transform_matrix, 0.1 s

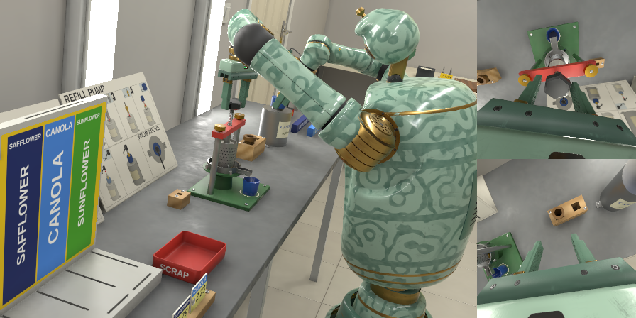R 515 -288 213, 42 -2 -91, -5 -100 0, 56. L 531 21 252, 0 0 -100, 24 97 0, 57. Base. Camera -174 1468 639, 40 -86 -32, -88 -46 15
right matrix: 0.905 -0.049 0.422 0.515 -0.044 -0.999 -0.023 -0.288 0.423 0.002 -0.906 0.213; gripper: 0.056
left matrix: -0.971 0.238 0.000 0.531 0.238 0.971 -0.001 0.021 0.000 -0.001 -1.000 0.252; gripper: 0.057
base: 0.000 0.000 0.000

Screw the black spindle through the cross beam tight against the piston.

left matrix: -1.000 -0.022 0.000 0.531 -0.022 1.000 0.000 0.022 0.000 0.000 -1.000 0.253
